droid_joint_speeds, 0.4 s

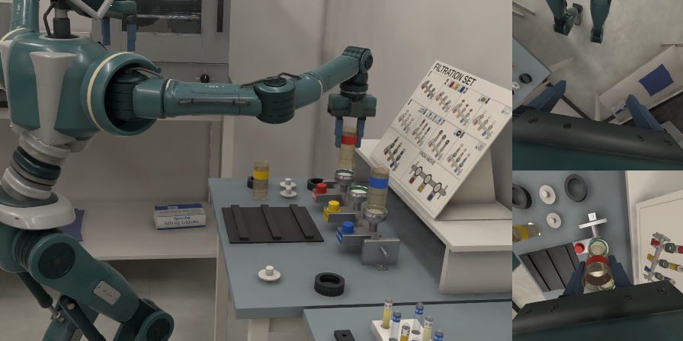R joints 92 54 -79 59 -95 102 -47, 543 -462 944, 0 0 -100, 79 -61 0, 40. L joints 144 48 -103 115 -46 101 -113, 308 185 1120, 0 0 -100, 0 100 0, 110. Torso joints 307. Base. Camera -724 -1324 1391, 69 64 -33, 69 -72 5

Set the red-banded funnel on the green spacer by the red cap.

[-0.05, 0.01, 0.00, 0.02, 0.00, -0.06, 0.01, 0.66, 0.00, 0.00, 0.00, 0.00, 0.00, 0.00, 0.00, 0.00, 0.000, 0.000, 0.000, 0.000]
